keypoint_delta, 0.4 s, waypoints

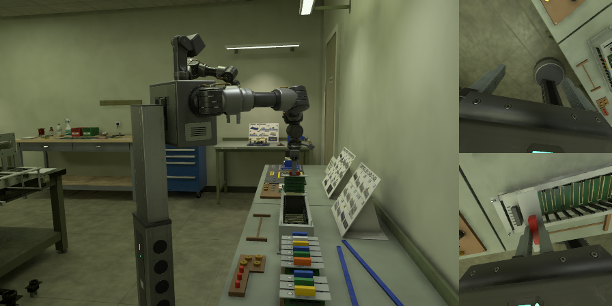R 319 364 1743, 0 100 0, -16 0 -99, 13. L 20 127 2139, 0 100 0, 49 0 -87, 110. Base. Camera 605, 0 15 99, 100 2 0

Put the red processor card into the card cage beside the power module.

R500549501499499487503499513 L500500500 B500500500
